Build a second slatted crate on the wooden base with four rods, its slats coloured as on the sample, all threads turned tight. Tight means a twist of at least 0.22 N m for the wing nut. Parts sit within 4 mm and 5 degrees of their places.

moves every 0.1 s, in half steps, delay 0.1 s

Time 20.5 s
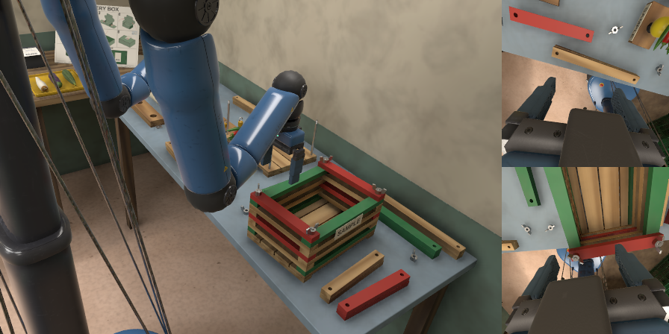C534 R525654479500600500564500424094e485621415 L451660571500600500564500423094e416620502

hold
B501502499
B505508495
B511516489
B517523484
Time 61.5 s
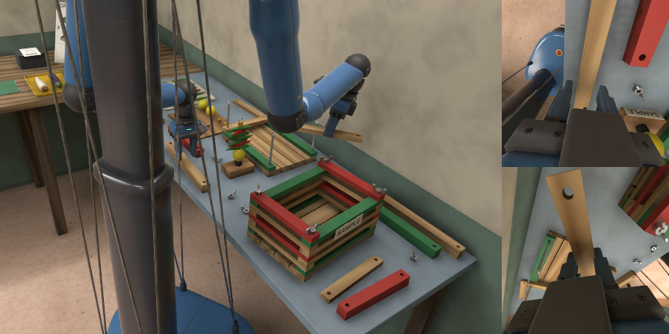C534 R567664557479598504478499402029e527619496 L455697560500600500586500552042e396621510

R434498573502430501500
R439502555502426501500
R448506529500434500500
R461508506500448500500
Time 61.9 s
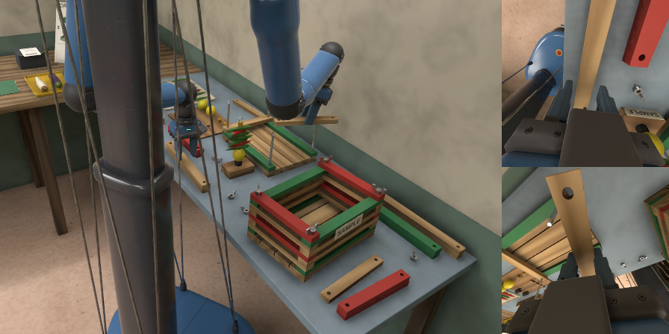C534 R552664574480598493530500404029e526616508 L455697560500600500586500552042e396621510

R475510489502464501500
R489508482502480501500
R495504488
hold
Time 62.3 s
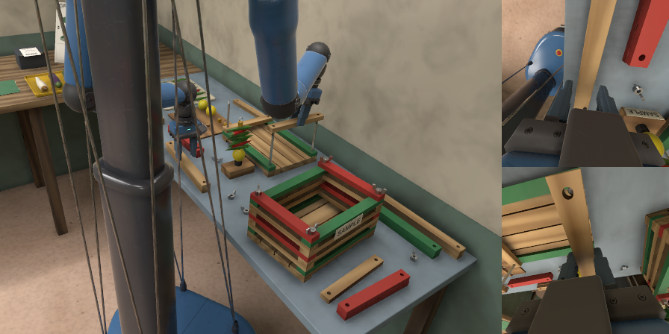C534 R546666573482598488556500417029e523617507 L455697560500600500586500552042e396621510

hold
hold
hold
hold
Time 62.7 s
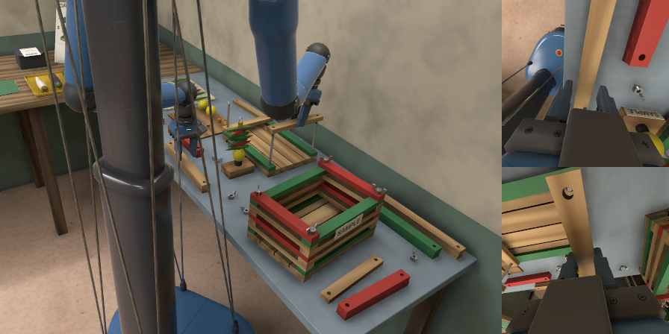C534 R545666572482598488556500417029e523617507 L455697560500600500586500552042e396621510

R499498502
hold
L499500502
hold
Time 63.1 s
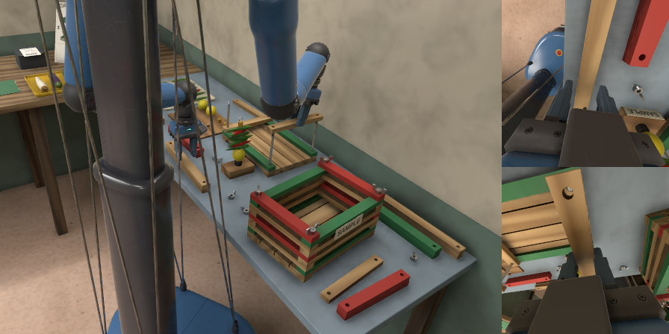C534 R545666573482598488556500417029e523617507 L455697560500600500586500552042e396621510

hold
R501502498
R503506497
R501514498
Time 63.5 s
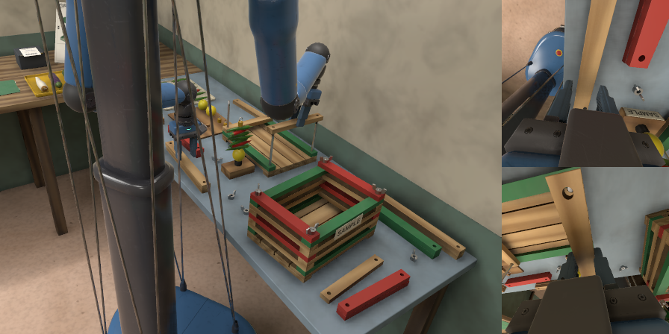C534 R545666572482598488556500417029e523617507 L455697561500600500586500552042e396621510

R500520500
R500522500
R500518500
R500510500
